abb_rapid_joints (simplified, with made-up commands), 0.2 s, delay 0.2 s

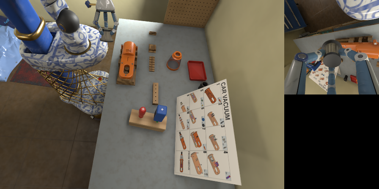R joints 20 -27 30 137 -22 70 -30, 273 -64 1046, 5 -55 -83, 73 59 -35, 39, tips 0 -27 146, 25 14 146, -22 13 145. Torso joints 470. Base. Camera 435 -658 1582, 5 44 -90, 100 5 8
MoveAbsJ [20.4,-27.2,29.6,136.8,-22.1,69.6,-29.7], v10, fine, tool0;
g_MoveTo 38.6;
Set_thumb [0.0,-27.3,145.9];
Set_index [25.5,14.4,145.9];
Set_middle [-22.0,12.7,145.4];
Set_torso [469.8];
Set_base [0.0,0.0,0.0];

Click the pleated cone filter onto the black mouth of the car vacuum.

MoveAbsJ [23.5,-0.8,69.2,133.6,-37.3,90.7,8.7], v800, fine, tool0;
g_MoveTo 23.8;
Set_thumb [1.0,-6.2,136.3];
Set_index [-0.3,-4.5,130.1];
Set_middle [-2.8,0.9,135.4];
Set_base [0.0,0.1,0.0];
